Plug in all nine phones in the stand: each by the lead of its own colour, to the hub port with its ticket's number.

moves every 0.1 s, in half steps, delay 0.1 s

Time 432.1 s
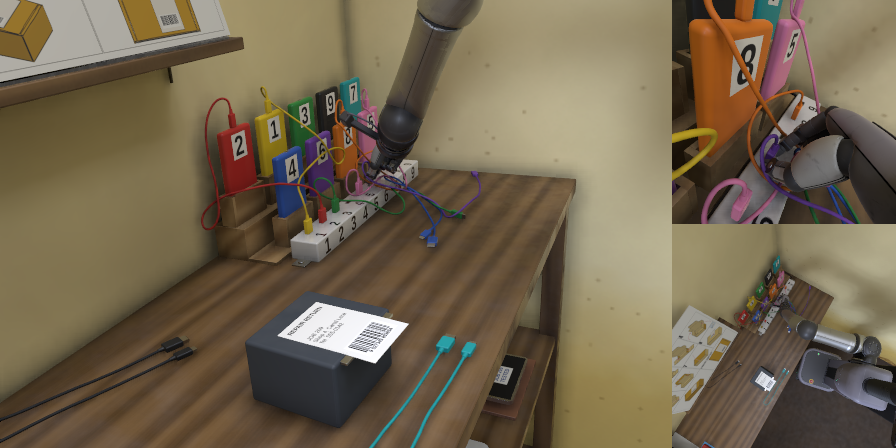C522 R510592531455585528545494589002t516530604i513552606m506538553r491536547e547500461

R498514502488500497500
R496512500494498494500
R496514496508498492500
R496514494518498495500
R498516492518500503500
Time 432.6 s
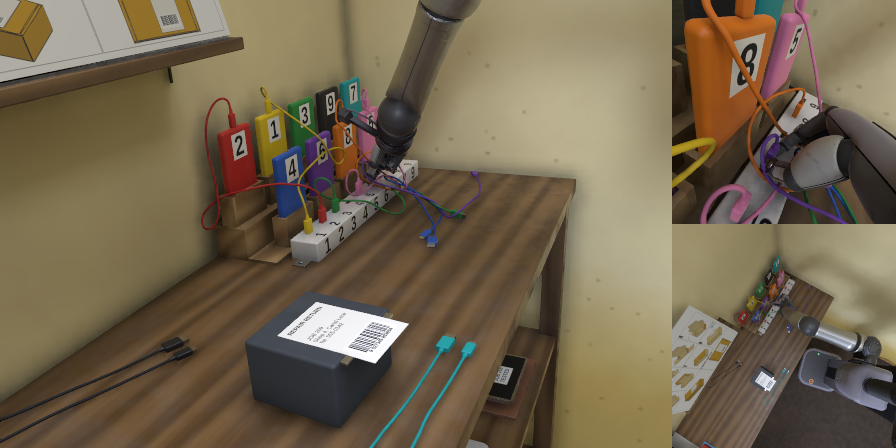C522 R510593531457587524544498590002t516530604i513552606m506538553r491536547e549498464

R500514494510500509500
R500514500494500508500
R500510502484500503500
R498506502486500499500
R498506500494500496500
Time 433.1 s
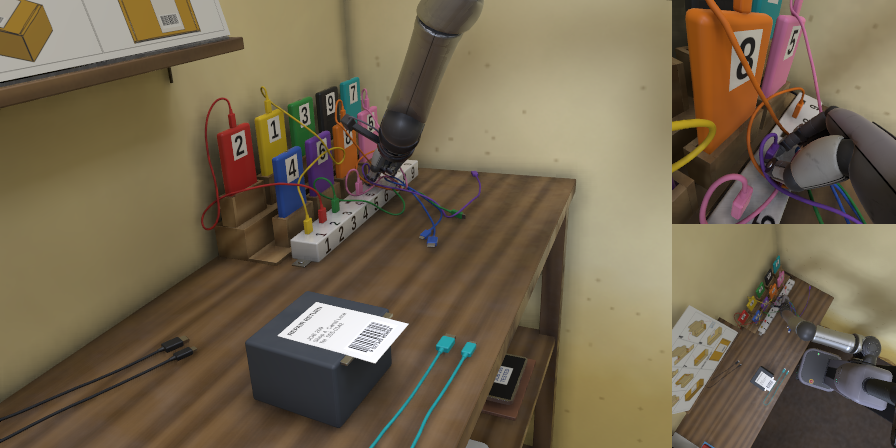C522 R510594531454584528544495589002t516530604i513552606m506538553r491536547e547501460

R498506498500500496500
hold
hold
R498508498
hold
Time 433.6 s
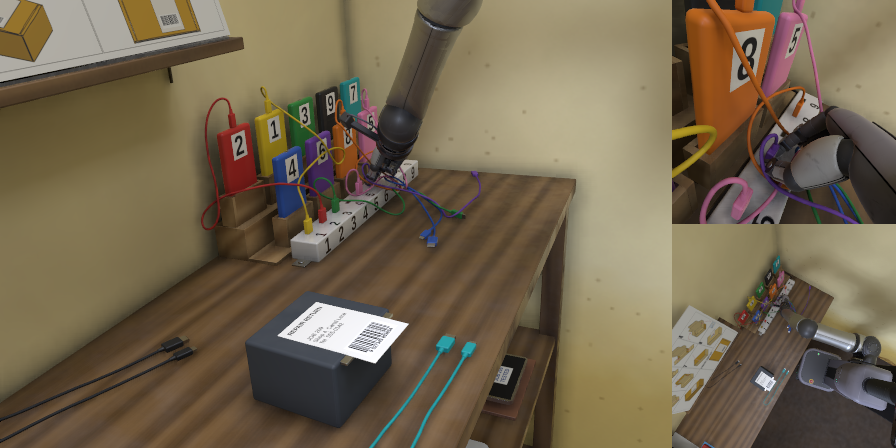C522 R510594531455586526545496589002t516530604i513552606m506538553r491536547e548500462

hold
R498508498498500500500
R498510500496500502500
R498510498500498500500
R498510498502498498500
R498504498
R500496498500500498500t501534482i507465480
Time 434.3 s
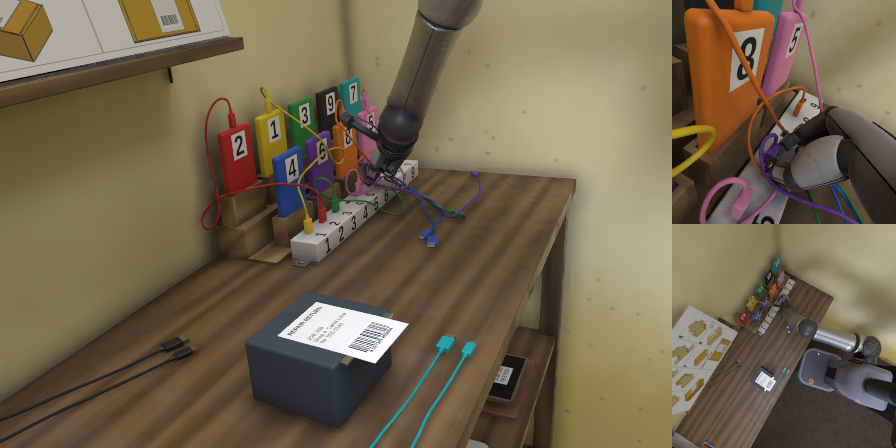C522 R510594531455585526544496590002t516530604i513552606m506538553r491536547e548500462

R500494498498500500500t500525488i505473486m500500502r500499502
Rt498507497i502491496m500499503r500498505
Rt497493500i500504499m499499508r500499506
Rt497492500i500505500m499499505r500500506
Rt497492500i499506500m500500502r500499505
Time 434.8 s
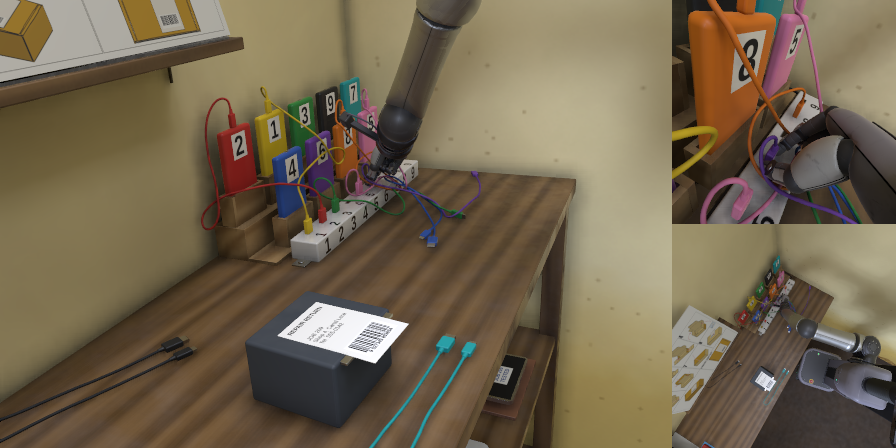C522 R510593531456586526544496590004t515528604i514553605m506537557r492534551e548499461

Rt498493500m500500502r500499503
Ri499501500
Rt499496500i500499500
Rt499498500m500500502
R502498496
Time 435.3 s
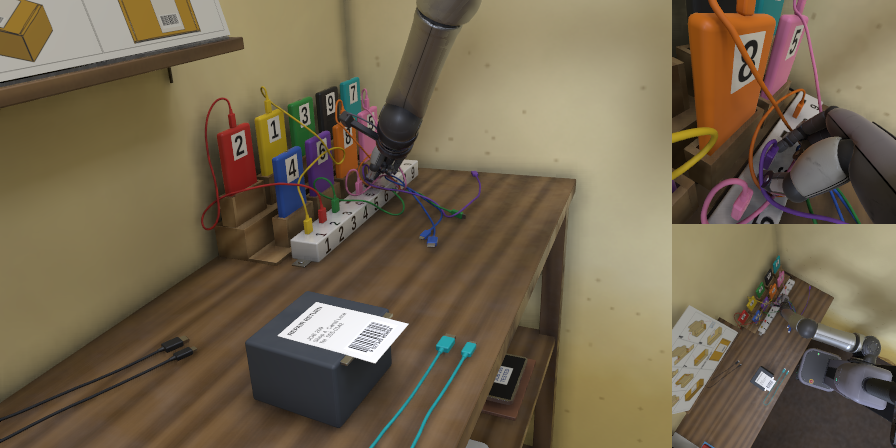C522 R510593531455586526544496590015t512520604i513558606m505537561r492534555e548499462

R510496493
R521490487t500503500i500495500
R529472484t501505500e494478462
R533452482i500495500e498458458
R539436484496504494500t500504500e509432480
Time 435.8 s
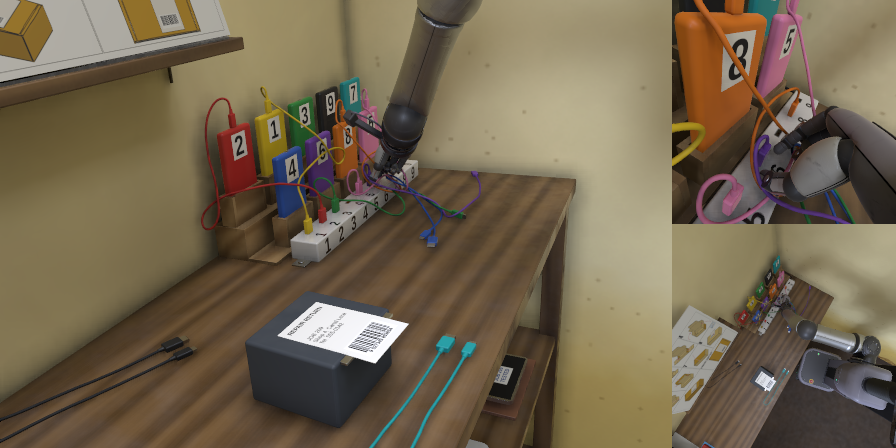C522 R512592530455586526544496590011t512522604i513554606m505536562r492534556e547498459

R547432487493510486500t500504500e523412513
R553444489487514477500t500504499i501494498
R557464489482518469500t501515495i503482493m500500498r500500498
R555482485476520467500t500501500i500501500m499500500r501500500
R553492483474522465500m500500501r500500501
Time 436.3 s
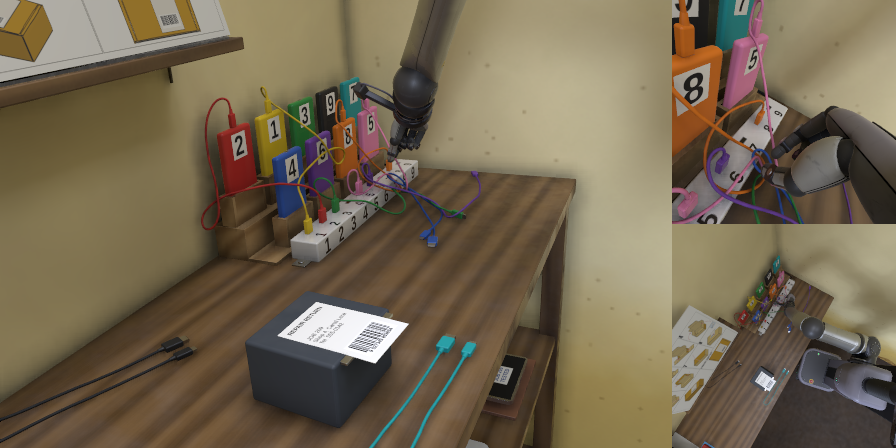C522 R522581527466591524549496587000t513530603i514545603m505537562r492534555e552482461

R547498479474522465500m500500501r500500501
R545504476472520466500
R542506472472520466500
R542508472472522468500
R540510468472522468500
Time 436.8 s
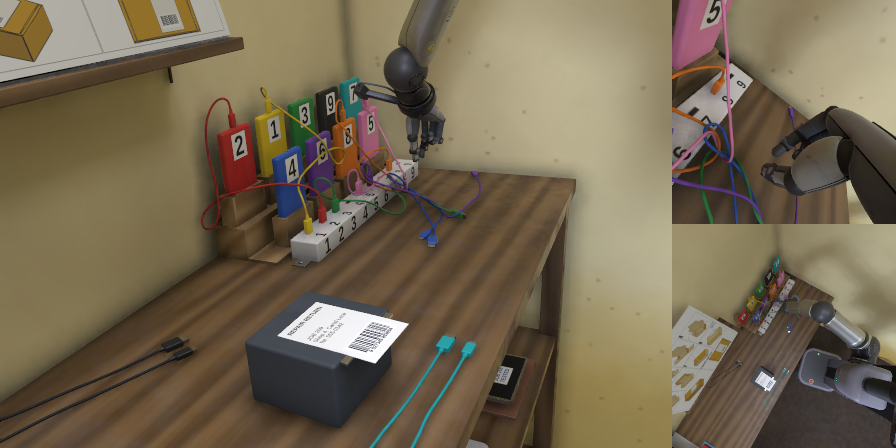C522 R533581523492599509561498579003t513528604i513551605m505537563r492534556e559478476

R536512466470522470500
R532514462468522470500
R530518458467522472500
R528522455467522472500
R526526455467522474500
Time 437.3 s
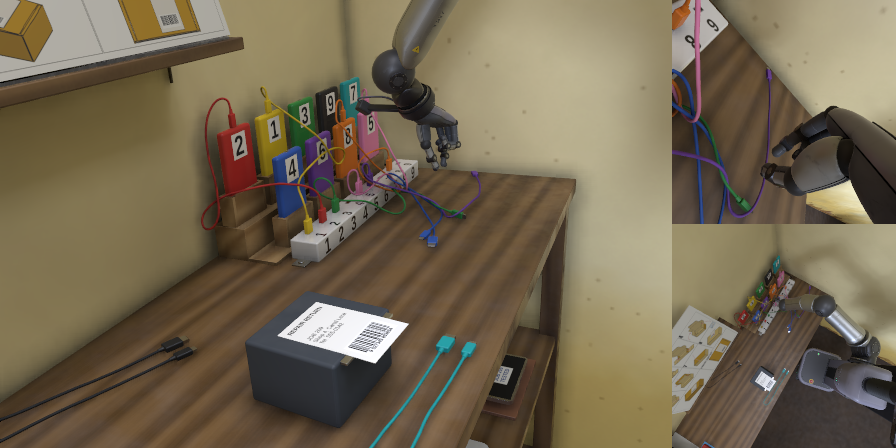C522 R540584516513598488572499569003t513528604i513551605m505537563r492534556e562483483

R520538457467522476500
R514550461469520478500
R508558470
R505558484
R502540492496502498500
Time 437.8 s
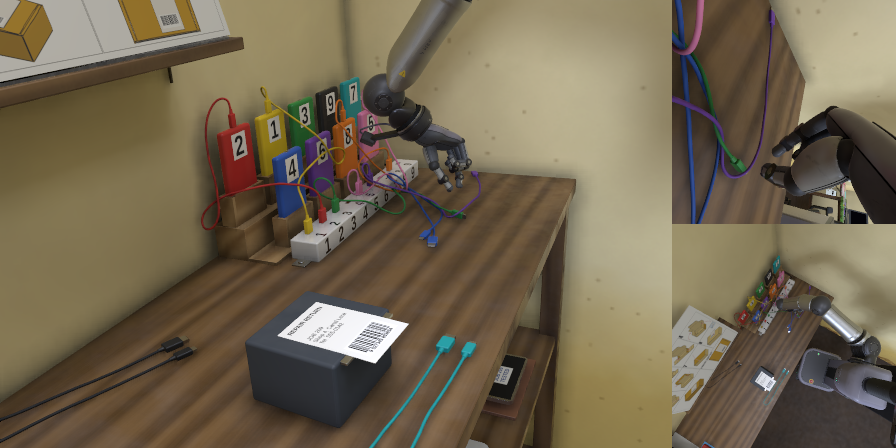C522 R545592507526590464581500558003t513528604i513551605m505537563r492534556e561496487

R502522496
hold
hold
hold
R500504498502492502500
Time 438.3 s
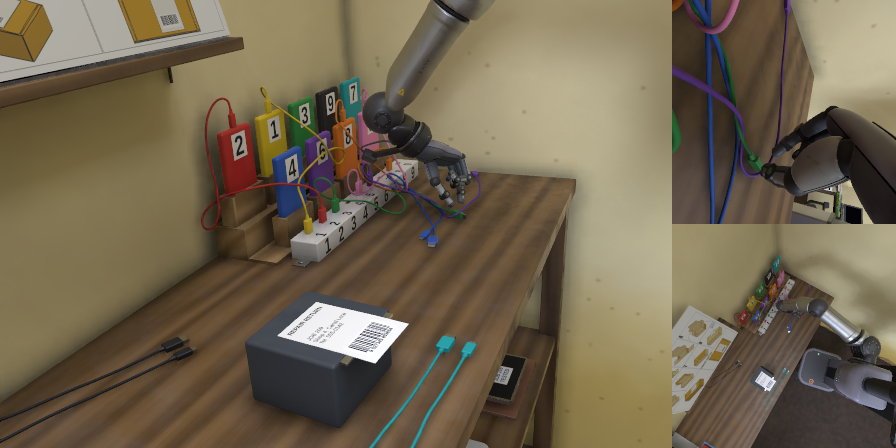C522 R545597506526589462582500557003t513528604i513551605m505537563r492534556e560502487

R498510496502482502500
R498516494502474500500
R498518494500472500500
R498518494500480500500
R500516496
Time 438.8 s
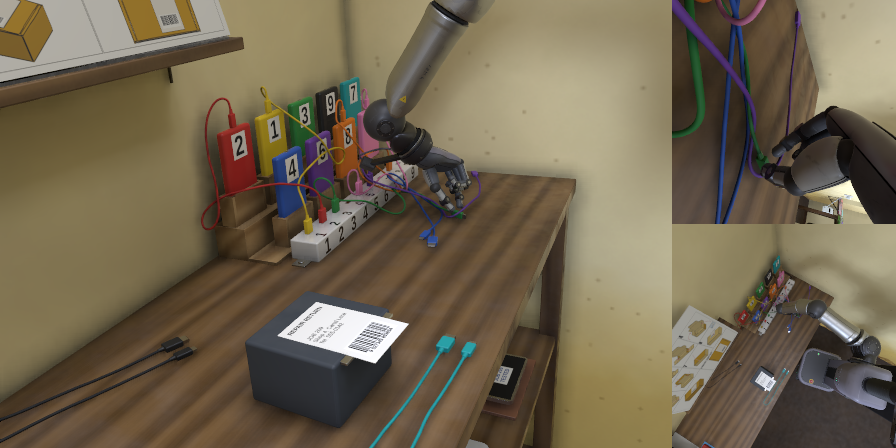C522 R545600506531589467574500568003t513528604i513551605m505537563r492534556e559502485

R502514496
R502510498
hold
R500502498
hold
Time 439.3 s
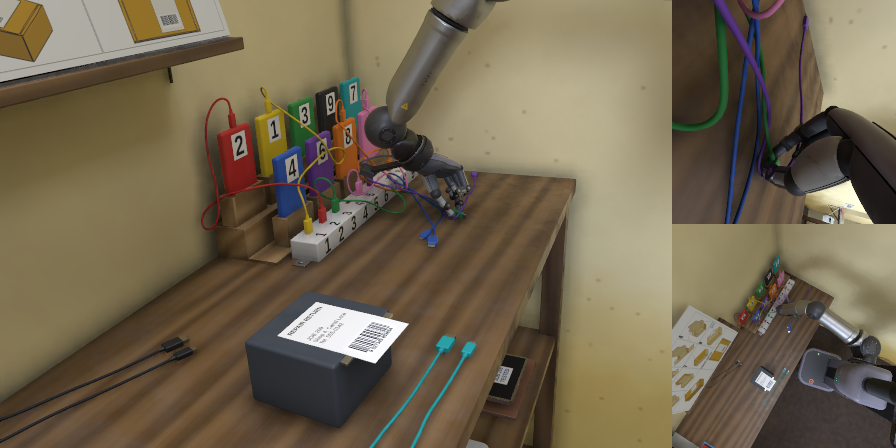C522 R545602506531589468572500570003t512528604i513551605m505537563r492534556e558504485

Rt500504500i500496500
hold
hold
Rt501505500i501495500
Ri501495500
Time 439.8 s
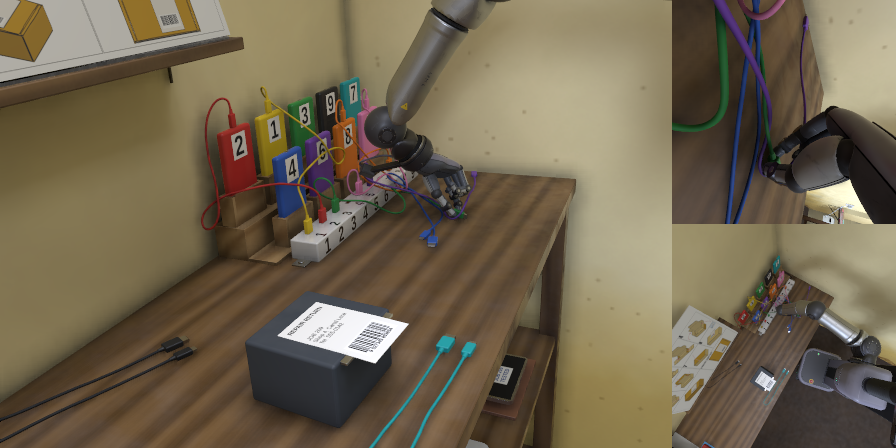C522 R545602506531589468572500570000t511530604i513549606m505537563r492534556e558504485

Rt501501500
Rt501506498i501493497m500500499r500500499
Rt502512497i502488496m500500497r500500497
R498502500
R494500504t502511497m500500497
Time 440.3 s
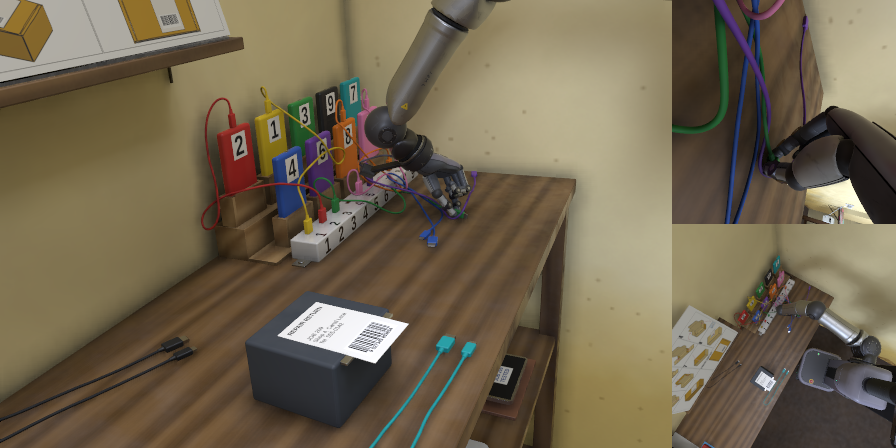C522 R545602506531589468572500570000t511531605i514546606m505537561r492534554e558504485

R487498511t502511496m500500497r500500498
R483496517i502489496r500500498
R481492519
R485484515t502510497i501490496m500500497r500500498
R491472510t502507498i500493497r500500498
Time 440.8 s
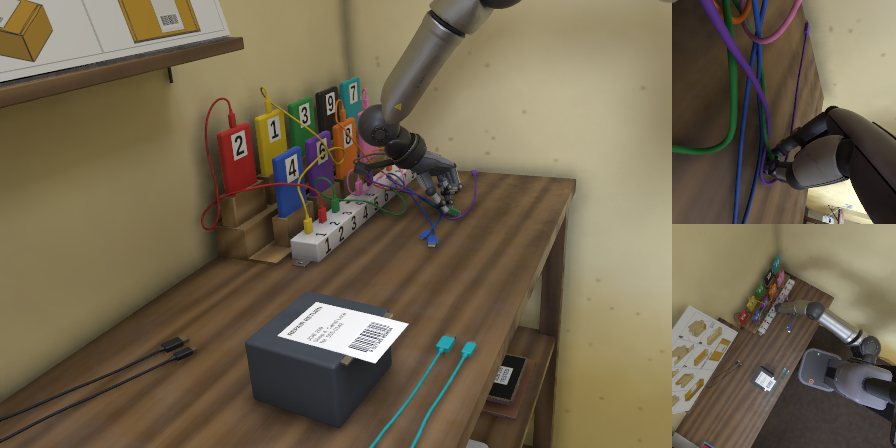C522 R542602509531589467572500570000t511532605i514546606m505537557r492534551e558506485

R498462502i501493498r500501499
R502462498i501493498m500500501
R504474496
hold
hold
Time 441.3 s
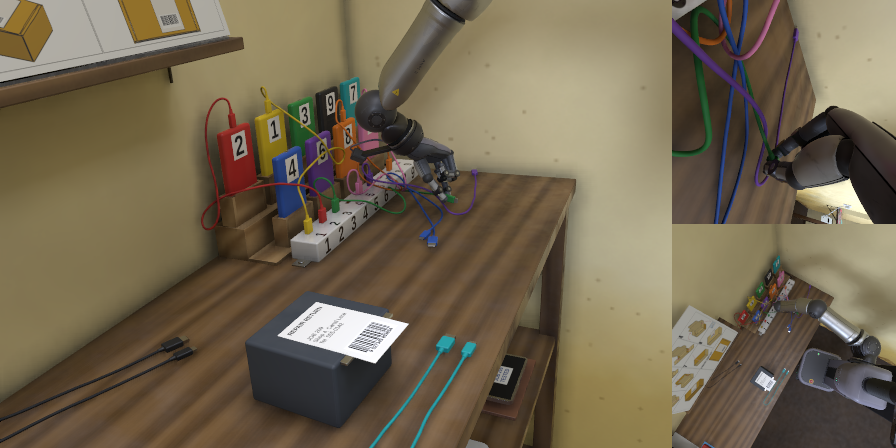C522 R541596509531589468572500570000t512531605i513547606m505537556r492535550e559502485

hold
hold
R508480502500498506500
R514462509499494512500t501508498i502491497
R521452513499492518500
R527454515499490522500
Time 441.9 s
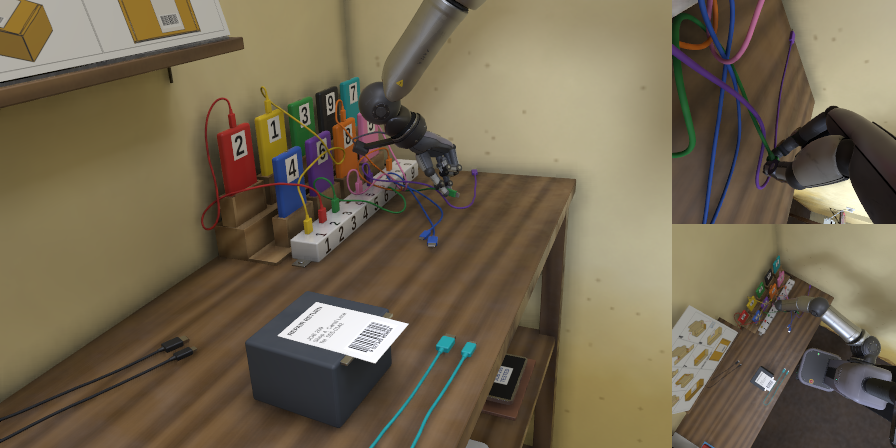C522 R542593510529590468570503571000t511531605i514546606m505537556r492535550e560498487

R527460515499488524500t501510497i501490497m500500499
R525462513497488524500t502511496i501489496m500501498r500501499
R525466511495488524500t502512496i501487495r500501498
R525468511495488524500t503514496i502486495m500501498
R526472509493486524500t503515495i503485494
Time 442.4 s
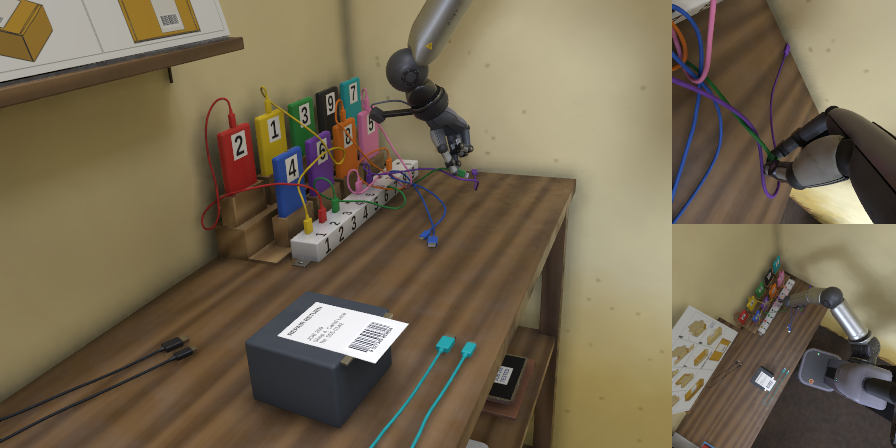C522 R547585514516593468563516576000t511531605i514546606m505538555r492536548e569483492

R526474507493486524500t503516495r500501499
R526478503491486526500m500500499
R528482502491486526500i499485494
R530486500489484523500t504510497i497489496
R530492498489484523500t505506498i496492497
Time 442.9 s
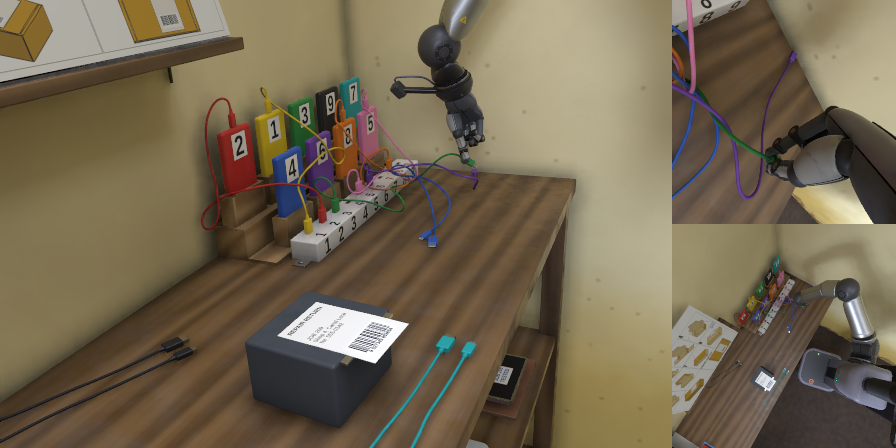C522 R552581515503593463551531580000t509534604i518545606m505538553r492537547e582474497

R528496494489484523500m500499501r500499501
R527502491487484523500t506509498m500499502
R525506489485482521500t504512497i501493498
R523510489485482521500t503512497i501494498r500500501
R521516487485480521500
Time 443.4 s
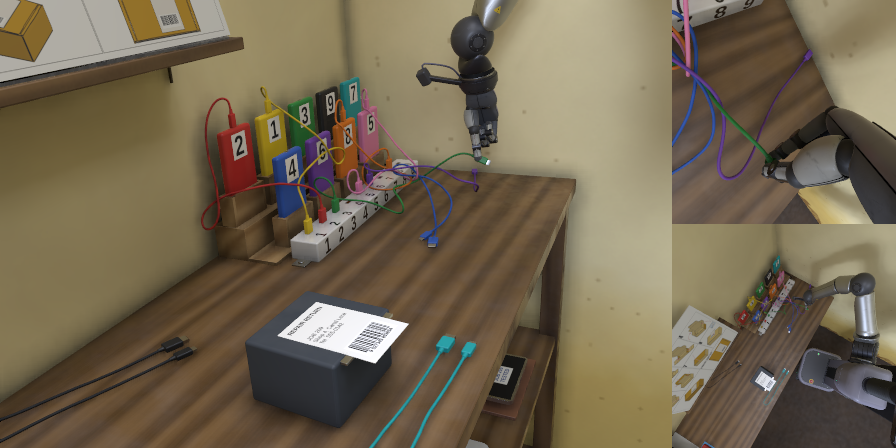C522 R557581514493589454535545582000t511530606i514544606m505537555r492536548e595471502

R517520485485480521500
R513524483483480521500
R511528481481480519500t501511497m500500501
R509532480481480519500
R507534478481478519500
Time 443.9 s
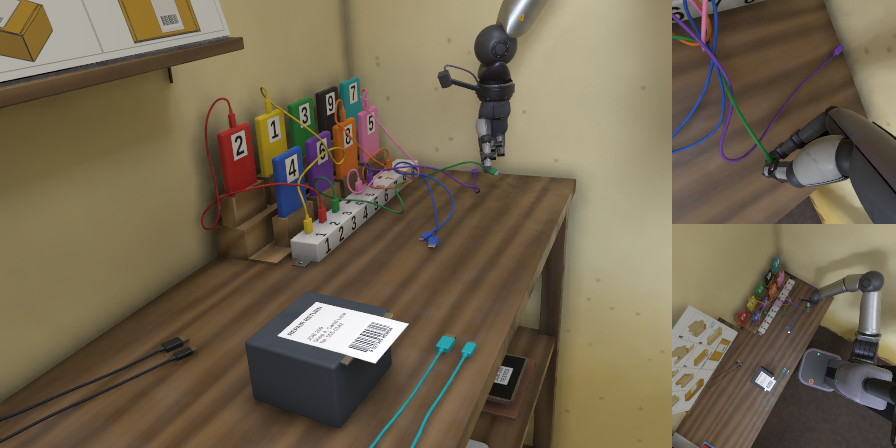C522 R560585511488581442516559579000t510530606i514544606m505537555r492536549e607476507

R505536474481478519500
R503540474481478517500
R503548478485484513500
R503554486e515564517
R504546492e503546510
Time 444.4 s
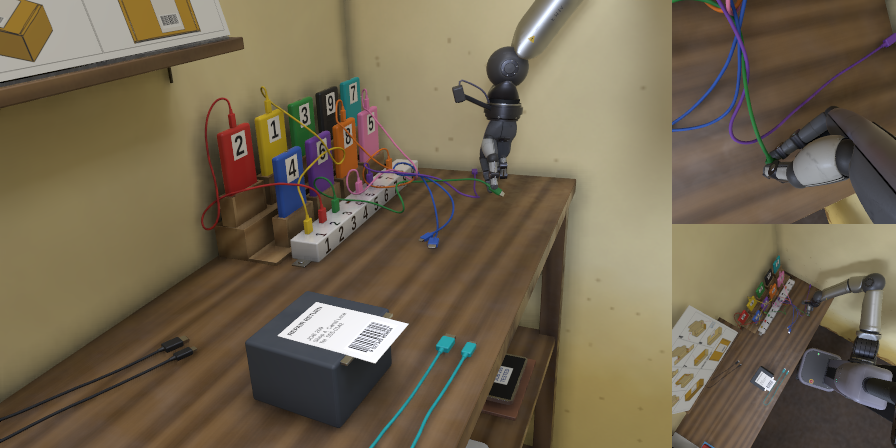C522 R561593506488571431498569572000t510530606i514544606m505537556r492536549e616488512

R502534496t501511497e500530506
R500520498500500500500e500522504
R500514498t501508497i501495498e498514502
Rt500503500i500498500
Rt501499500i500501500
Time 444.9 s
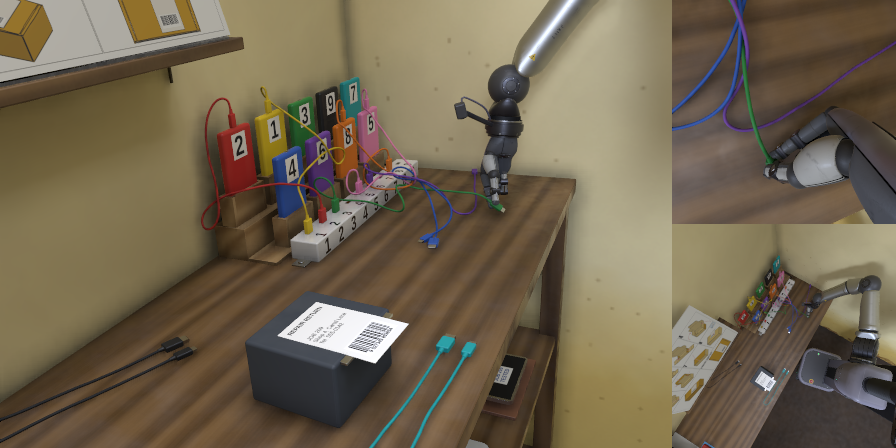C522 R561600506488570430497570571000t509530605i514544606m505537556r492536549e616495514

Rt501498500i500503501
Rt501498500i500505501
Rt500497499i499506500
Rt501491499i498513500m500500503r500499503
Rt502491499i498516500m500500505r500499504
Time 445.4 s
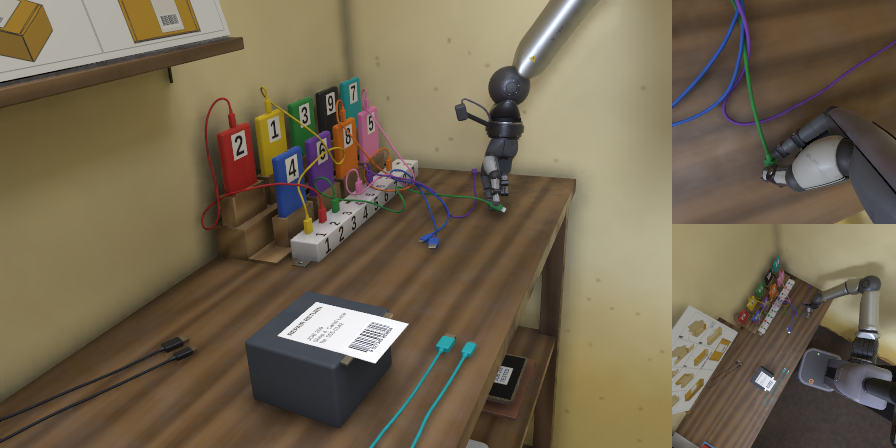C522 R561600506488571430497570571003t510526605i514547606m505537556r492536549e616495514

Rt502495499i499510498m500500505r500498505
Ri500504499m500500502r500499504
Rm500500502
Ri500502500
hold
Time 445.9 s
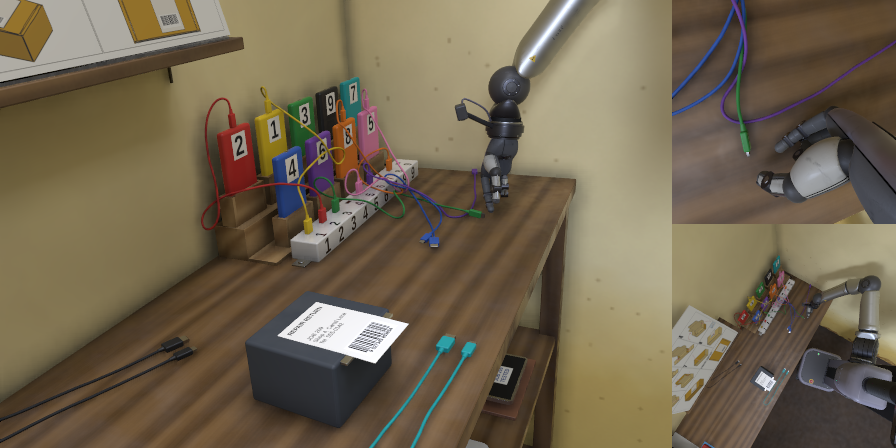C522 R561600506488571430497570571015t512519604i513558605m505537561r492534555e616495514

hold
R500498500
R500494504i500502500
R502486508
R501474516
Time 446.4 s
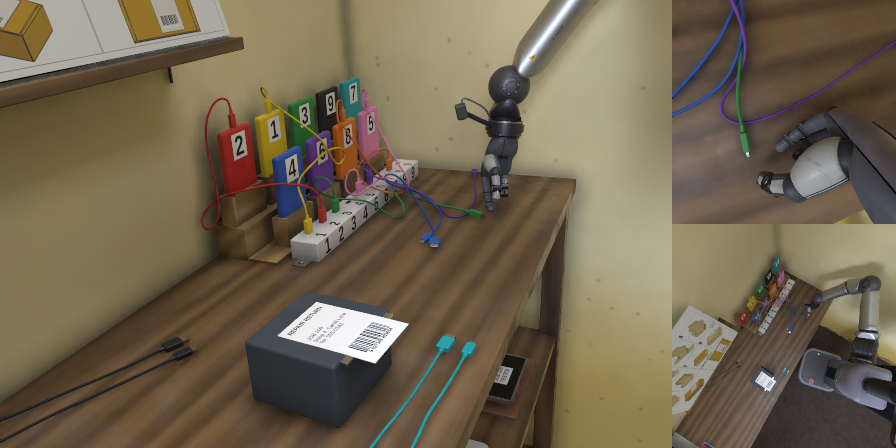C522 R561600506488571430497570571016t512519604i513559605m505537562r492534555e616495514

R503460520i500499500
R503446522e503452490
R503438520e493440486
R503452512e491450487
R502472506e494472492
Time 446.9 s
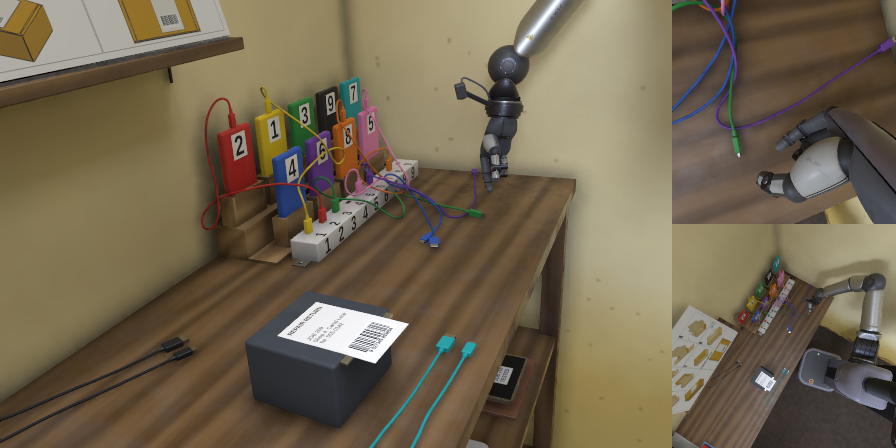C522 R562591510488571430497570571016t512519604i513559605m505537562r492534555e617488512

Re498494498
hold
hold
hold
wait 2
R500500498
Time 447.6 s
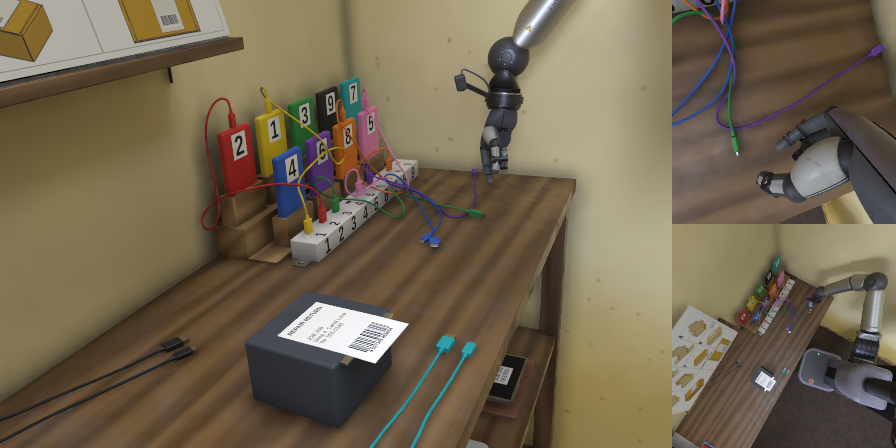C522 R562589511488571430497570571016t512519604i513559605m505537562r492534555e616484511

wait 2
R496498502506506492500t501505500i500496500
R494496508513510485500
R491494510517514479500i500496500
R493494510519514475500t500501500i500499500
R494494508519514475500t500505499i500495499m500500499r500500499
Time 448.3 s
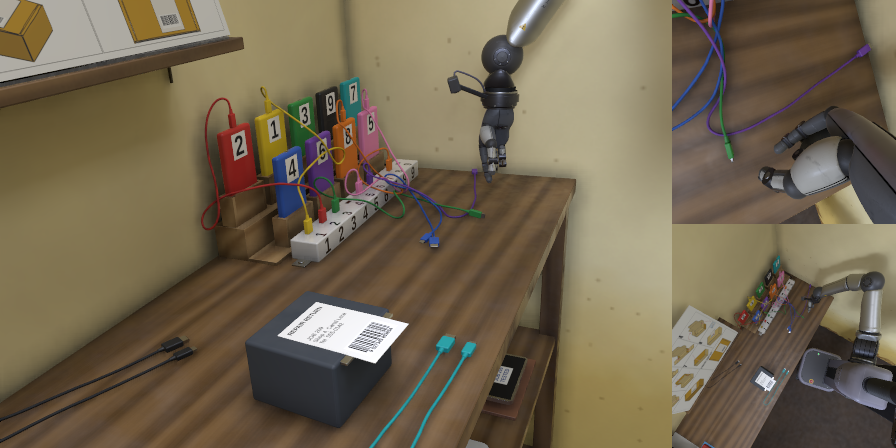C522 R561589513490576435506565576009t513524604i513555605m505537562r492534555e611481510

R496494506517514475500t500499500i500499500m500500501r500500501e425472474
R496494504517512475500t500504499i500495499m500500499r500500499
R496494504517512475500t500500501i500500501m500500501r500500501
R494494502517512473500t500503499i500497499m500499500r499500500
R494496500515512473500t500499501i500502501m500500501r500500501
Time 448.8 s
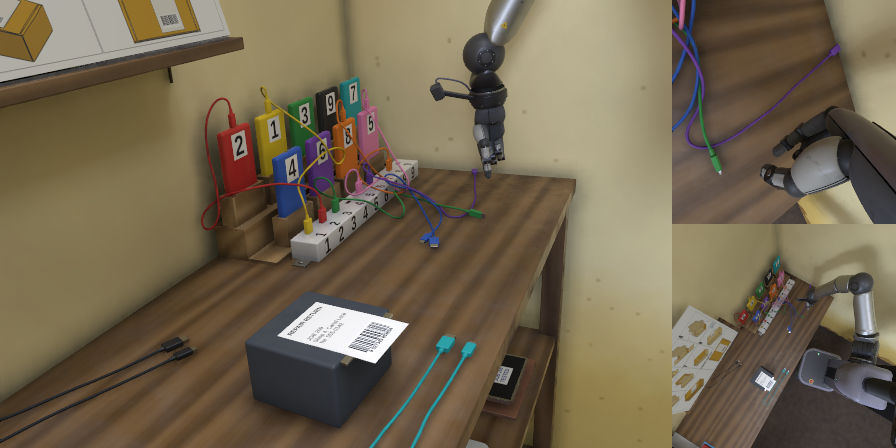C522 R561588515499584446524553582005t513526604i513552605m505537562r492534555e596476505

R494496498513510473500
R494496496513510473500
R494496494513508473500
R492496492511508473500
R493496490511508473500
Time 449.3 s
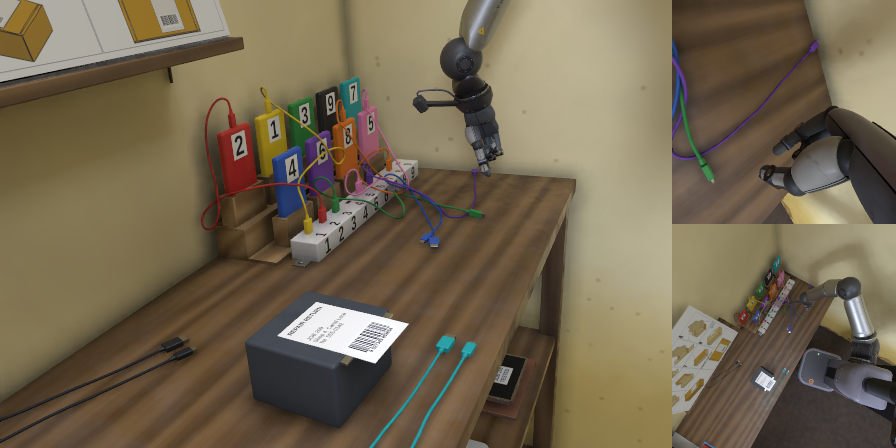C522 R560588515513588454539538584007t513525605i513553606m505537563r492534556e584475499

R491498489509506472500
R491498487509506472500
R489500485508506470500
R487500483506506470500
R487502481506504470500
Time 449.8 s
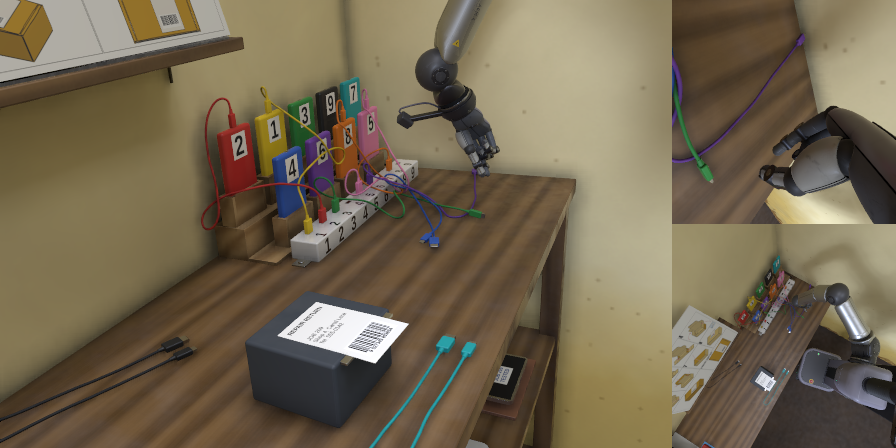C522 R558587513528587459549523584007t513525605i513553606m505537563r492534556e574479494

R485504481506504472500
R483506479504502472500
R483508479502502472500
R481508477502502472500
R481510477499502474500
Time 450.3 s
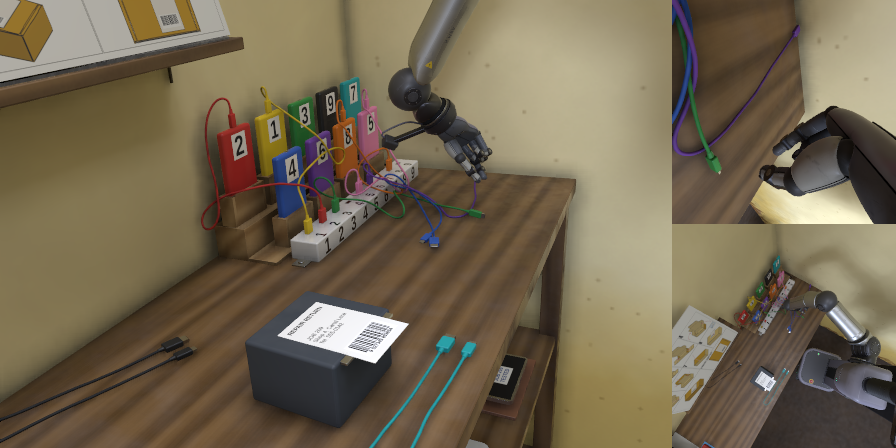C522 R556588509544580461555511583007t513525605i513553606m505537563r492534556e565487490

R481512477499502474500
R481516479499502474500
R481524479497500476500
R487536483
R495548490498500492500
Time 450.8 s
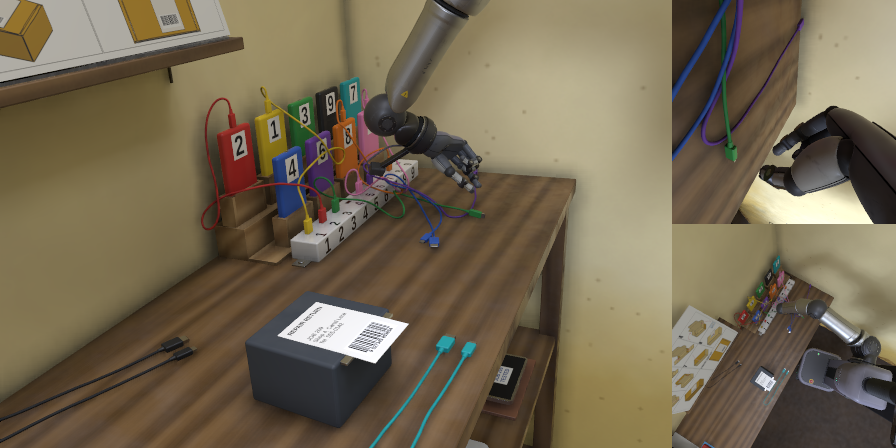C522 R552592505558571460556501583007t513525605i513553606m505537563r492534556e558499484

R500538494
R502522498
hold
R500500498
hold
hold
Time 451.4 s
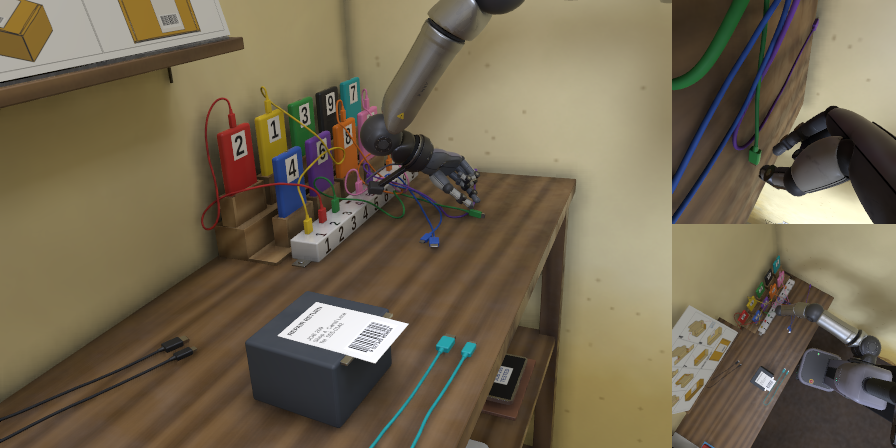C522 R551598504559569459557500582007t513525605i513553606m505537563r492534556e557508483

R500498496
R498498494 B500498499
R497498490 B500496499
R497498486e493498490 B500494499
R495500482 B499493499
R493498476 B499491499
R492498472 B499489499
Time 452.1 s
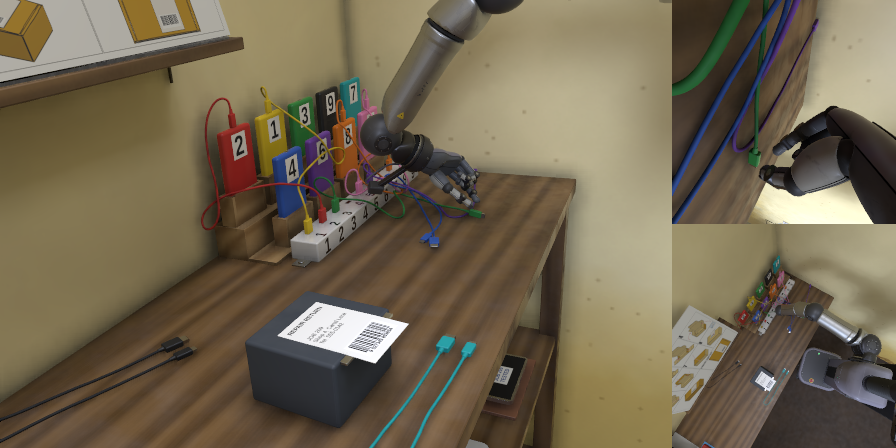C522 R551598505559569459557500582007t513525605i513553606m505537563r492534556e557508484

R490496467500498500500 B500487498
R486498463 B499486498
R486498461 B499485498
R484498457 B499484498
R486498455 B499484498
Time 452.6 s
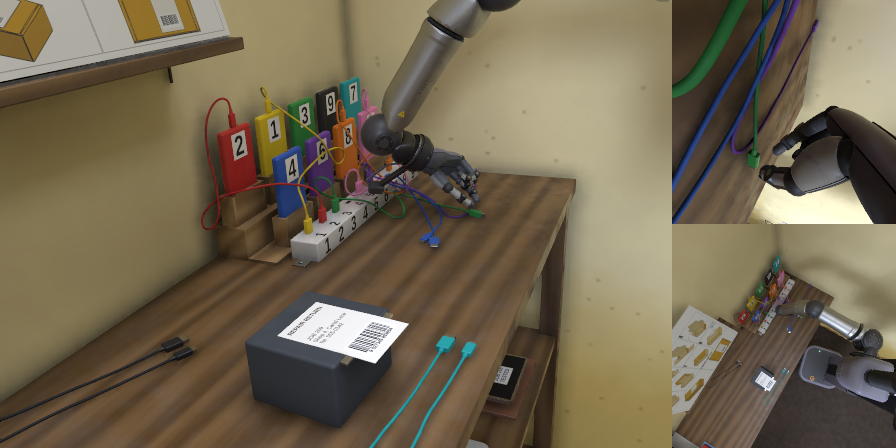C522 R552598505560569459556500583007t513525605i513553606m505537563r492534556e558507487

R484498455 B499483498
R485498453500498500500 B499483498
R485498453 B499483498
R484498455 B499483498
R484498455 B499483498
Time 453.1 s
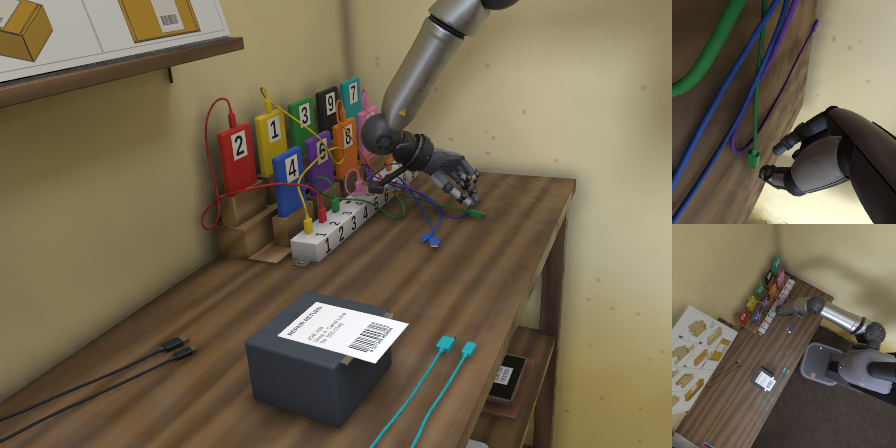C522 R552598505559569459557500582007t513525605i513553606m505537563r492534556e559507492

R484498457e487502473 B499484498
R486500459 B499486498
R486498461 B499487498
R488498463 B499488498
R490498469500498500500 B499489498
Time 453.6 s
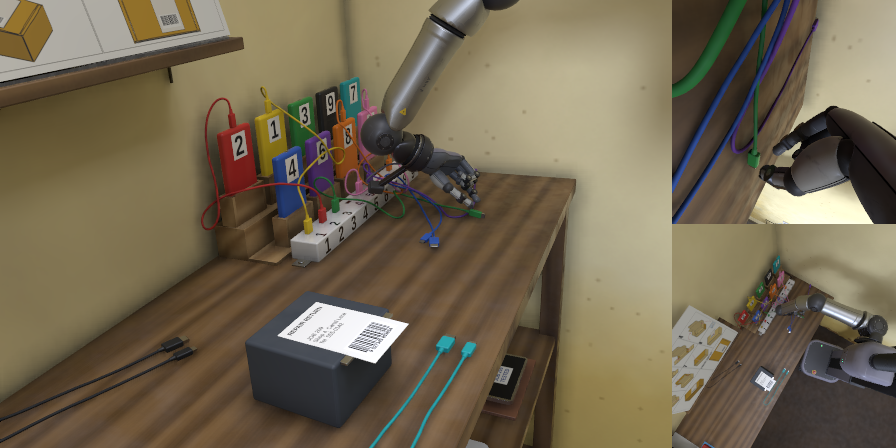C522 R552598505559569459557500582007t513525605i513553606m505537563r492534556e559508496

R493498476 B500491499
R493498478 B500493499
R495498482 B500495500
R497498486 B499496500
hold
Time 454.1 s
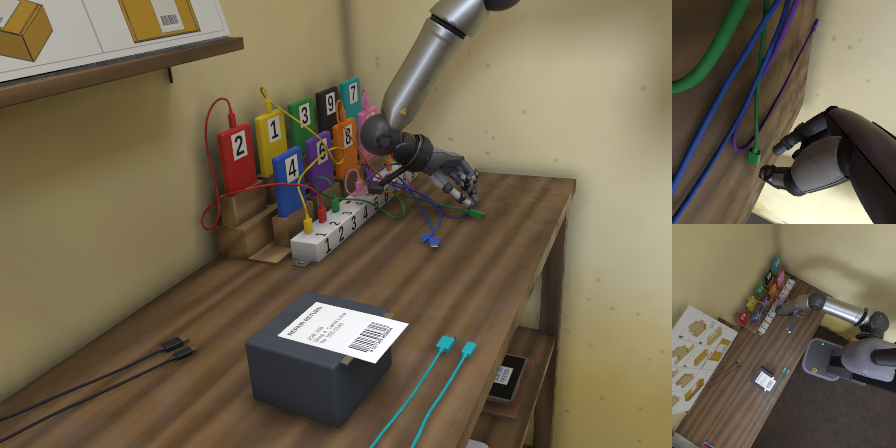C522 R551598504560569459556500583007t513525605i513553606m505537563r492534556e560508497

hold
hold
hold
hold
hold
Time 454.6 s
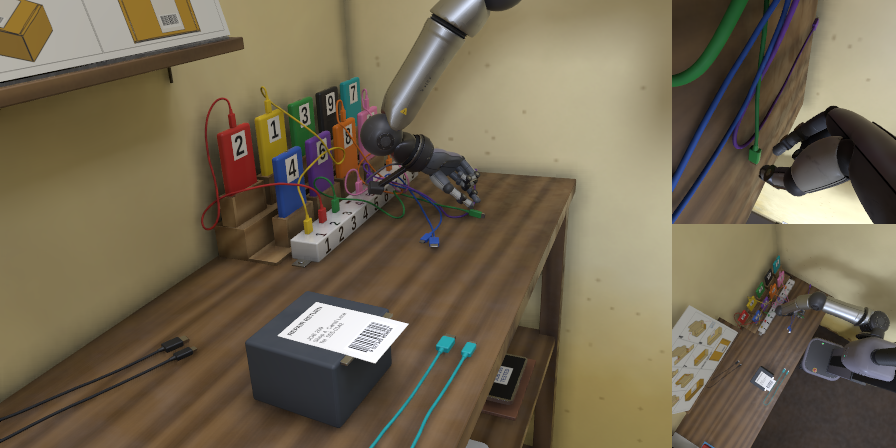C522 R551597504560569459556500583007t513525605i513553606m505537563r492534556e560508498

R502510500
R504522500e507524512
R504528500
R502524500
R502518500
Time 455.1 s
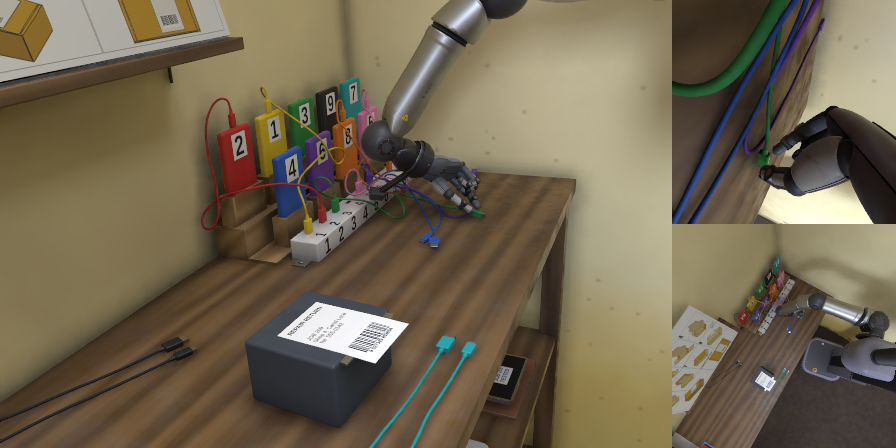C522 R552601504560569459556500583007t513525605i513553606m505537563r492534556e561511499

R500512498
hold
hold
hold
Rt500505500i500494500
Rt500506500
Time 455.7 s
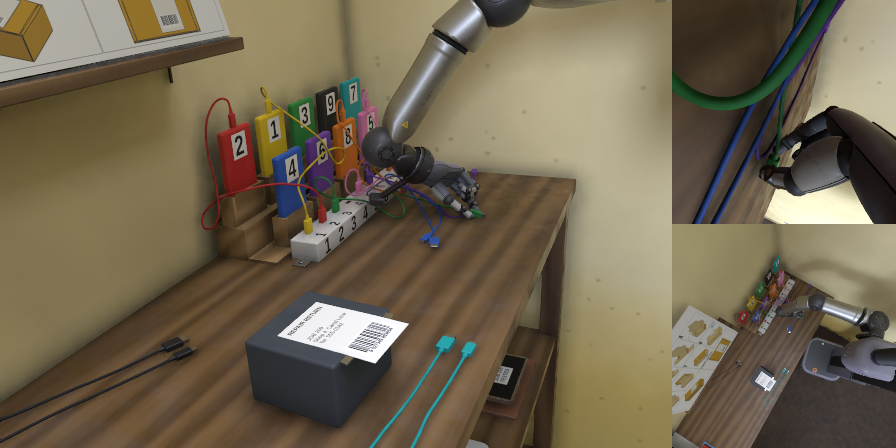C522 R552603504560569459556500583007t513526605i513553606m505537563r492534556e561514499

Rt500506500i501492500
Rt500506500i501491499
Rt500506500
Rt500503499i501493498
Rt501507497i502490497m500500498r500500499
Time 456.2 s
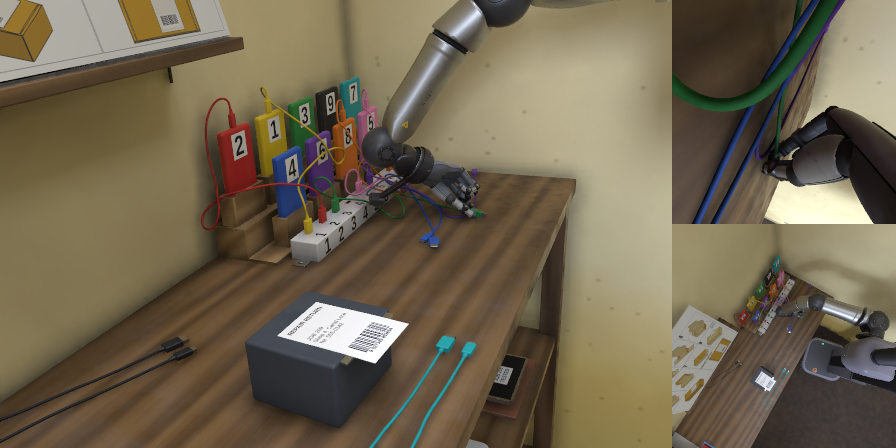C522 R552603505560569459556500583000t512531606i513548607m505537563r492534556e561514499

Rt501510496i502487496m500500497r500500497
R502498498
R502494498t501511497m500500497
R502486498t501508497i501491497m500500497r500500498
R502478498t501507498i501494498r500500498
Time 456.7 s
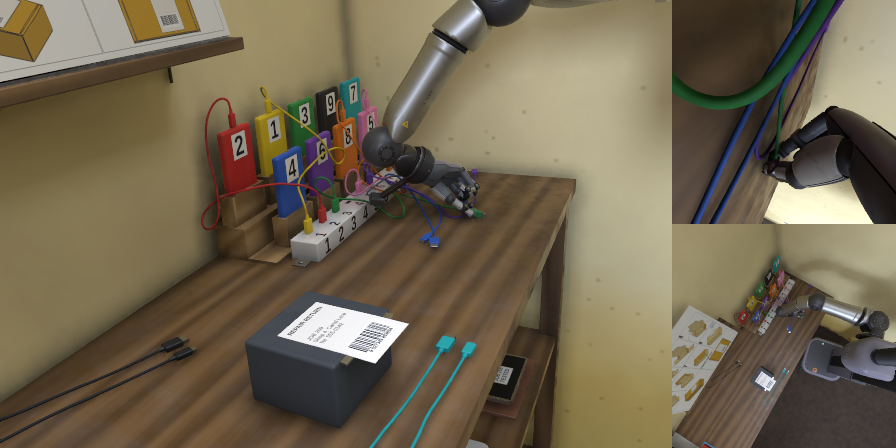C522 R552603504560569459556500583000t512531605i514545606m505537559r492534553e561514499

R500472498m500500498r500500498
R500466498t502508498r500501499
R500462498
R502470498
hold
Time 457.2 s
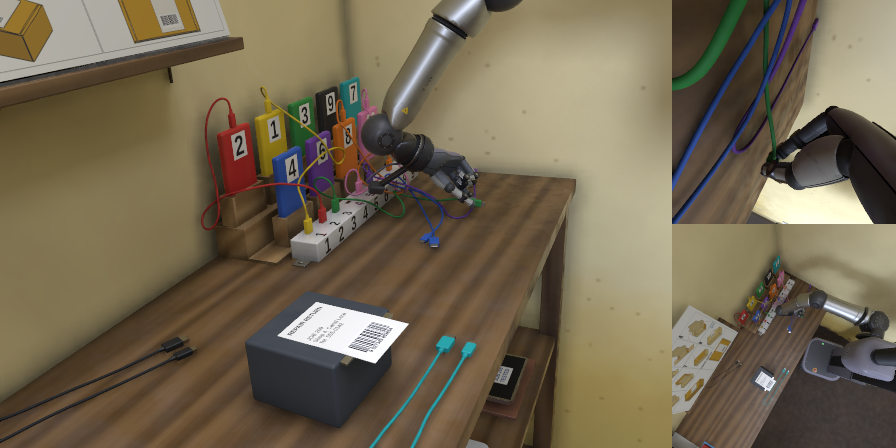C522 R552597504559569459557500582000t513529605i514544606m505537556r492535551e561508500

hold
hold
hold
R504472506502496504500t502511497
R505446516504492506500t502512496i501495498
R510434535507482514500r500500499
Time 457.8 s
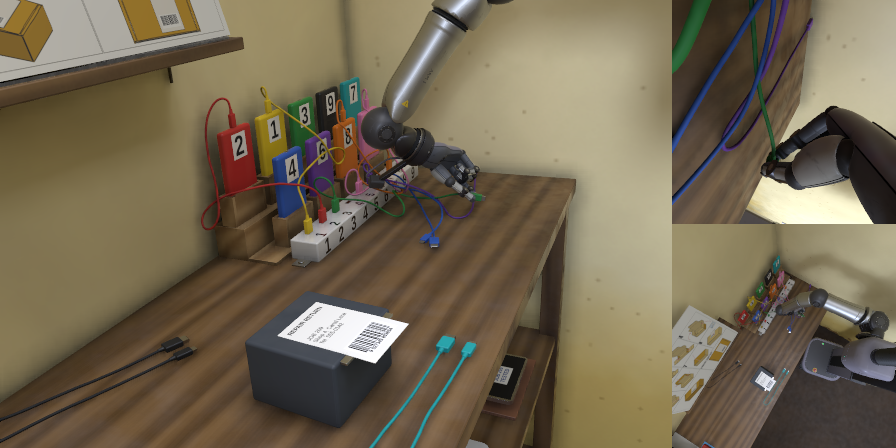C522 R552594505559570460556500583000t513529605i514544606m505537556r492535551e561506501

R513440549511474521500
R513452559515468527500e524408509
R509460561514466529500e526412503
R505466558512464531500
R501468552510464531500
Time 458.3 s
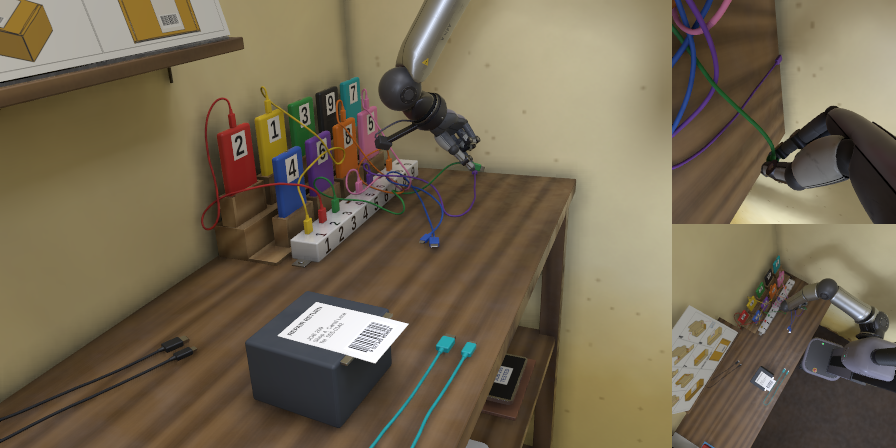C522 R554584516553582477539501592000t513530605i514544606m505537556r492535550e566488503

R497470548508464532500
R494472542508464532500
R490472536506464532500
R486474531504464532500
R485474525502464532500
